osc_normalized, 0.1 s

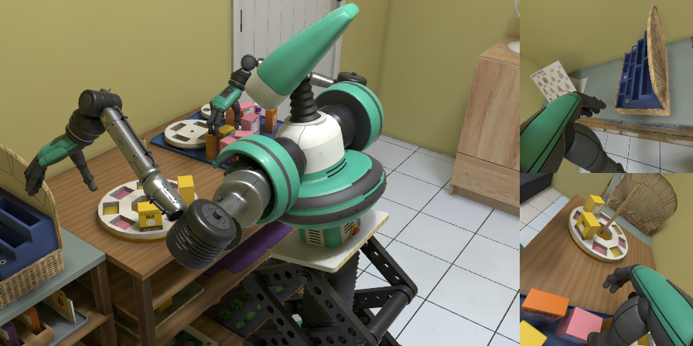R 507 -210 899, 0 0 -100, 20 98 0, 71, tips 15 4 124, 24 89 125, 6 89 125, -10 40 66, -22 39 59. L 359 490 1088, -1 0 -100, -81 -59 1, 96, tips 15 12 123, 21 -106 124, 4 -106 125, -13 -107 122, -28 -104 102. Base. Camera -585 1079 1753, 51 -69 -52, -80 -60 2

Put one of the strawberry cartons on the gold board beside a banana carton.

[0.050, -0.141, 0.003, -0.005, -0.006, 0.045, -0.48, 0.000, 0.000, 0.000, 0.000, 0.000, 0.000, 0.000, 0.000, 0.000, 0.000, 0.000, 0.000, 0.000, 0.000, 0.000, 0.000, 0.000, 0.000, 0.000, 0.000, 0.000, -1.00, 0.000, 0.000, 0.000, 0.000, 0.000, 0.000, 0.000, 0.000, 0.000, 0.000, 0.000, 0.000, 0.000, 0.000, 0.000, 0.000, 0.000, 0.000]
